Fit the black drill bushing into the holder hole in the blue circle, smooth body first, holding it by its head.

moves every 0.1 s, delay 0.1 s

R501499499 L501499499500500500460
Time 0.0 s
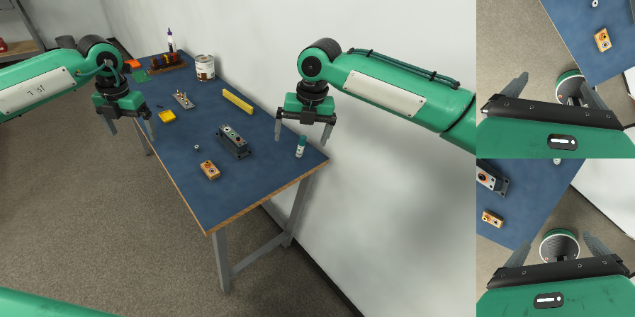C545 R546600367500600499598500481110e616557307 L430601373500600500598500482110e366558306

L504500501500500500460
L510501504501499500460
L519504511501499500462
L530507517501499500500
L539509523501499500500
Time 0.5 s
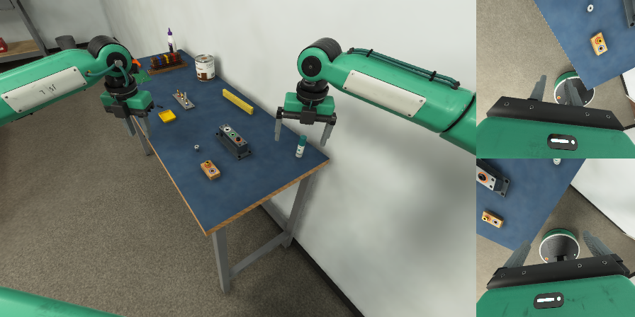C545 R546600367500600499598500481110e616557307 L437603378500600501599500483038e371559313

L545511527501498500500
L547512528501498500500
L547512528
L547511528502499500500
L547511529502498500500
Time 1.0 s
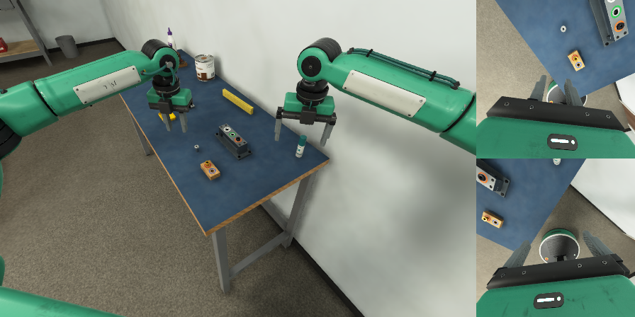C545 R546601367500600499598500481110e615557307 L459609392500600502599500486038e387562326

L547511529502498500500
L547511529502498500500
L547511528
R500499498 L547512529502499499500
L546515528502499499500
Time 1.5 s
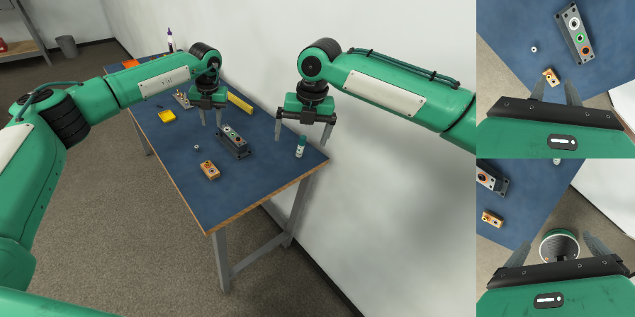C545 R546600367500600499598500481110e615557307 L486617409500600504599500489038e420564340

L544520527502498500500
L536527522502498500500
L526533516503498500500
L514531510
L506523504
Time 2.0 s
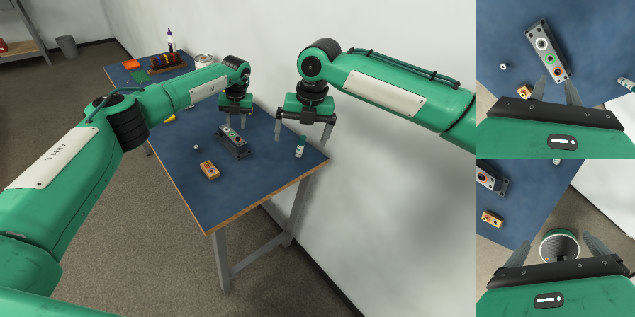C545 R545601366500600499598500481110e615557306 L502631420500600506600501492038e444570342

L501513500
L499505499501499499500
hold
hold
hold
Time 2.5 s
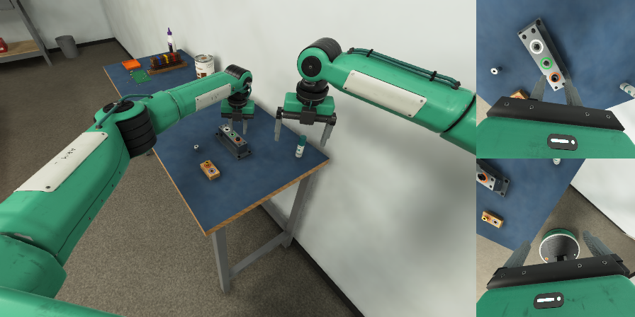C545 R545600366500600499598500481110e615557307 L503635420501600507600500493038e445572342

hold
hold
L499498497
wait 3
L499501497500500500494
L499503497
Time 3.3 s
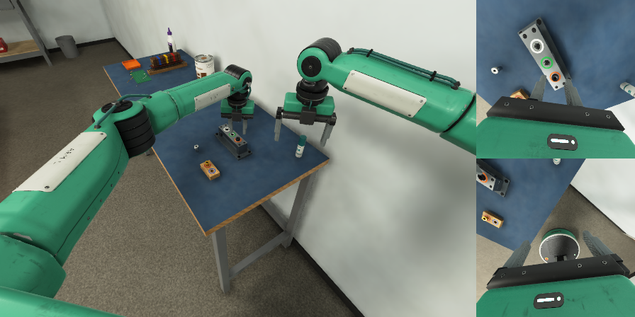C545 R545600366500600499598500481110e615557307 L502635420501600507600500493038e444572342

L499507496
L499510496
L499512496
L500511498
L500509498
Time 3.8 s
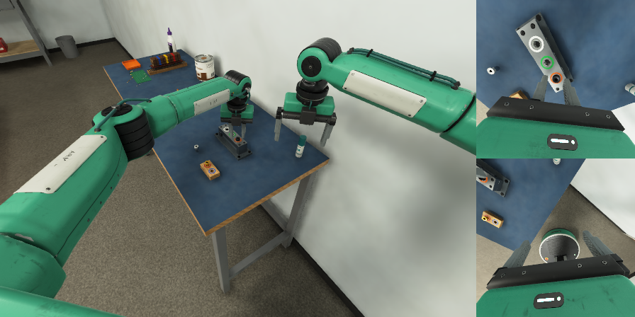C545 R545600366500600499598500481110e615557307 L502640419500600507600500493032e444574342

L500505498
hold
L500499499
L499499499500500500468
hold
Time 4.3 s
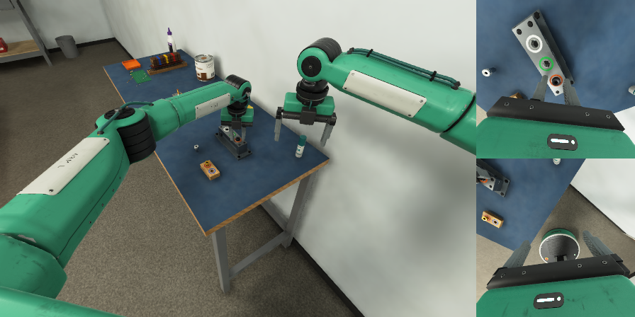C545 R545600366500600499598500481110e615557307 L502642419500600507600500493032e445576341

hold
hold
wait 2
L498496498
L498493498
L498489498
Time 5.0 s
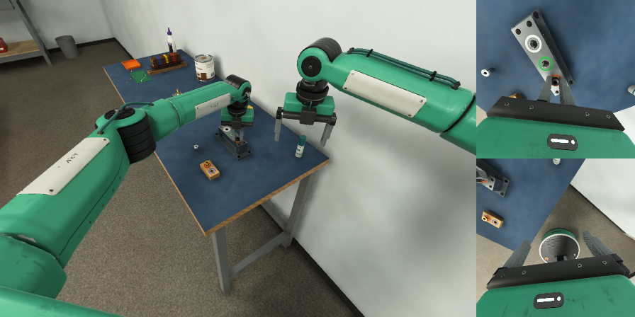C545 R545601366500600499598500481110e615557306 L502642419501600507600499493017e444575341

L498486498
L498483499
L498482498
L494483491
L489489482
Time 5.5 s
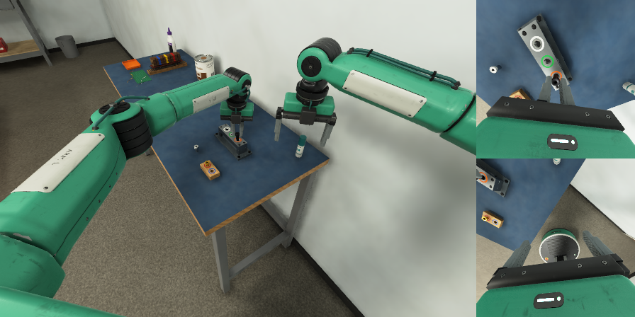C545 R545600366500600499598500481110e615557306 L502636419501600507600500493017e443572342

L481496473
L476501465
L472504460
L472505458
L472505458
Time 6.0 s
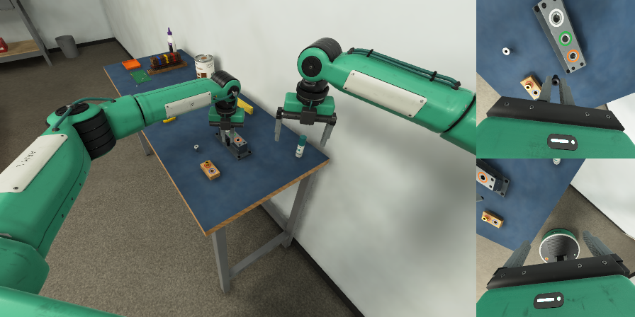C545 R546600366500600499598500481110e615557307 L491634402501600507600500493017e416573338

L473507460
L478511467
L485515476
L492515486
L497512493
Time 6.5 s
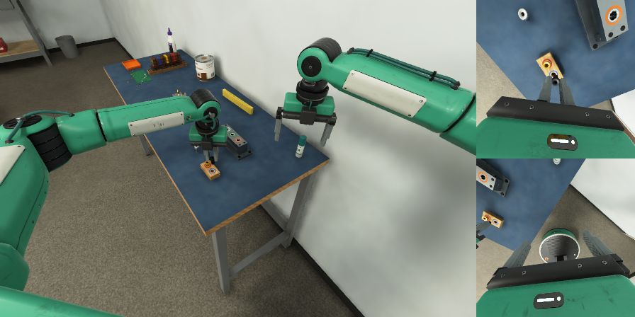C545 R546600367500600499598500481110e615557307 L480639387501600507600500493017e402575333

L500505497
hold
hold
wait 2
L501499500
L502499500
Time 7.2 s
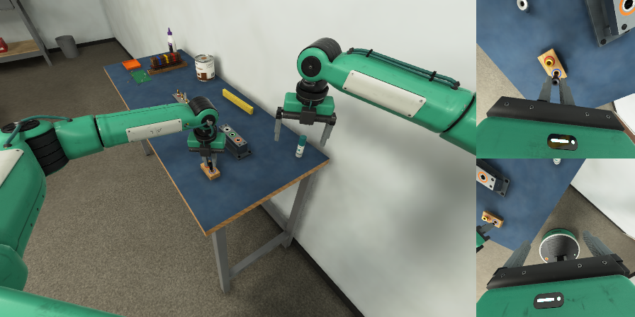C545 R545600367500600499598500481110e615557307 L479643386501600507600500493017e401577332

hold
hold
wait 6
L500501500
L501503501
L501505500
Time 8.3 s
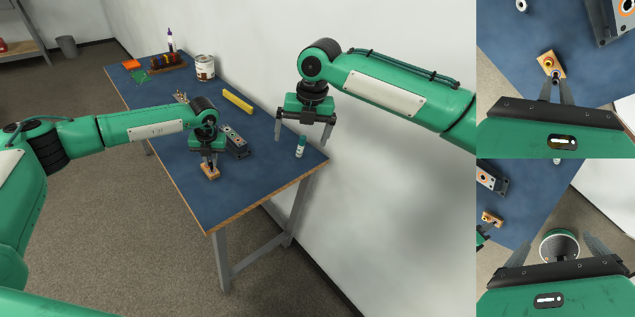C545 R546600367500600499598500481110e615557307 L480644386501600507600500493017e401577332

L501505499
L500504499
L500502499
L500502499
L500502499
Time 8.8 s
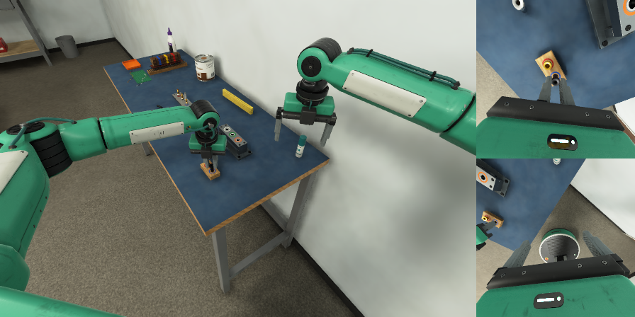C545 R545600367500600499598500481110e615557307 L480646386501600507600500493017e402578332

L500502499
L500502499
hold
hold
hold
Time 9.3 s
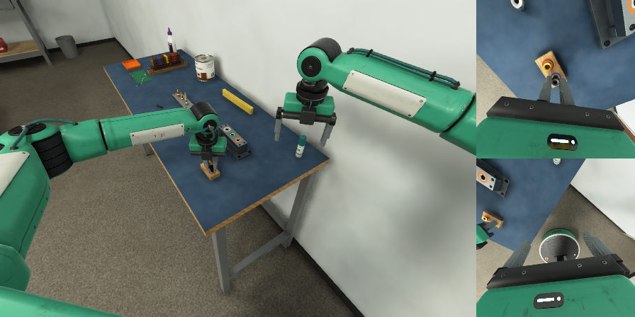C545 R545600367500600499598500481110e615557307 L480647386501600507600500493017e402579332

L501502499
L501504499
L500504499
L500502499
L500501499
hold
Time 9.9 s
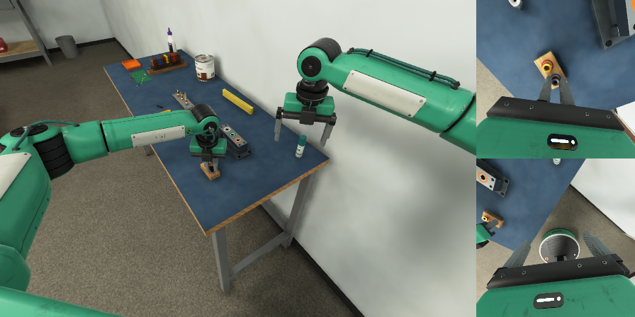C545 R545600367500600499598500481110e615557307 L480649386501600507600500493017e402579332

hold
L500500499500500500513
hold
hold
hold
L500495498
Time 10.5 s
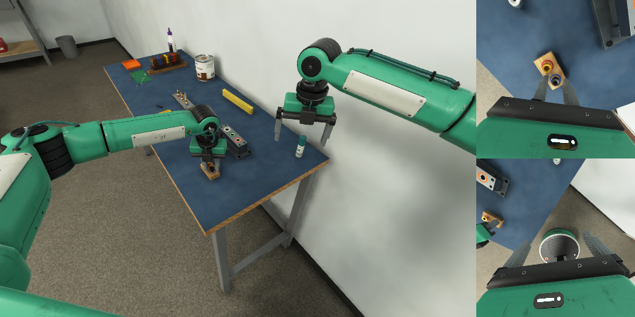C545 R546601367500600499598500481110e615557307 L480649386501600506600500493030e402580332

L500490498
L500480499501500500530
L501468500
L501459500
L501457499
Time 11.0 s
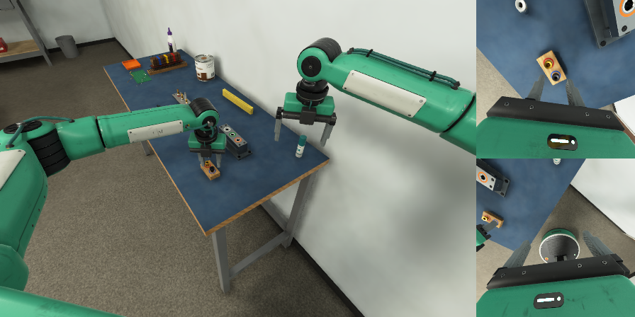C545 R545600367500600499598500481110e615557307 L480642386501600507600500493055e401576332

L500463499
L500474499
L500486498
L500494499
L500498499
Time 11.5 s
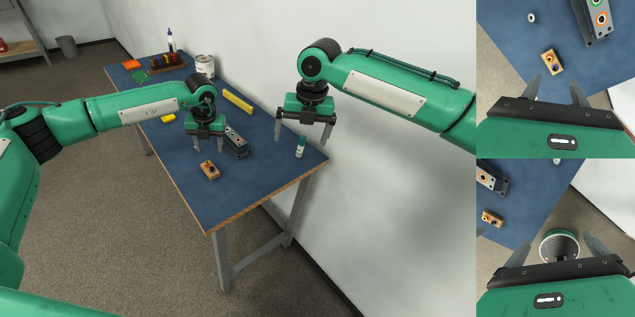C545 R545600367500600499598500481110e615557307 L480626386501600507600500493060e400570333

hold
hold
hold
hold
hold
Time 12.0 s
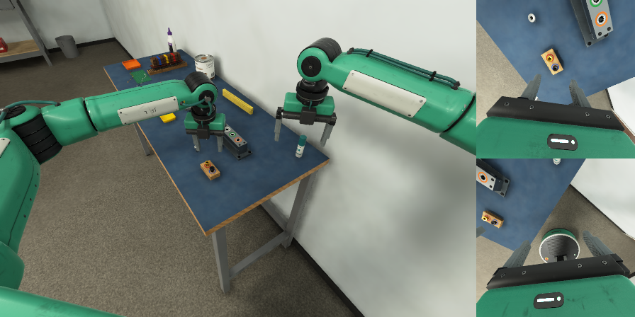C545 R545600367500600499598500481110e615557307 L480626386501600507600500493060e400569333

hold
hold
hold
hold
hold
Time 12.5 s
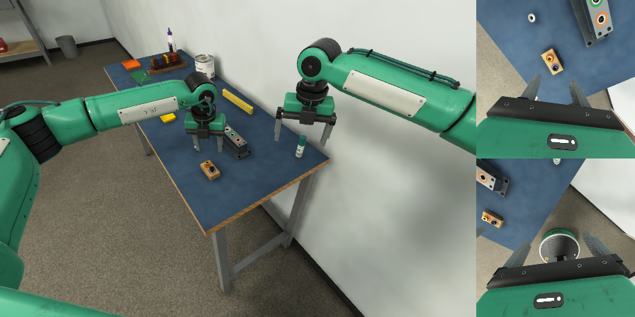C545 R545600367500600499598500481110e615557307 L480626386501600507600500493060e400569333

done
